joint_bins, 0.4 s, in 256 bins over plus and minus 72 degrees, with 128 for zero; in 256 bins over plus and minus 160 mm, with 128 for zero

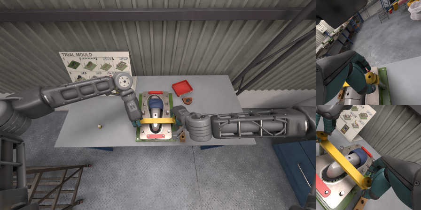R joints 103 48 -117 137 44 -65 88, 409 -95 134, -1 0 -100, 96 27 -1, 43, tips 15 18 124, 24 76 125, 5 76 125, -10 41 60. L joints 93 39 -105 99 127 -83 -103, 409 119 134, 0 0 -100, 92 40 0, 43, tips 15 -18 124, 23 -77 125, 5 -76 125, -10 -41 60. Torso joints 342. Base. Head 0 63. Camera 223 0 674, 45 0 -89, 0 -100 0

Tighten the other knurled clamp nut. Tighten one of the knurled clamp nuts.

137 138 119 121 152 168 62 114 128 129 128 128 127 128 128 127 128 128 128 131 134 153 121 153 116 177 197 114 128 128 128 129 130 128 129 129 128 128 128 131 127 128 128 128 128 128
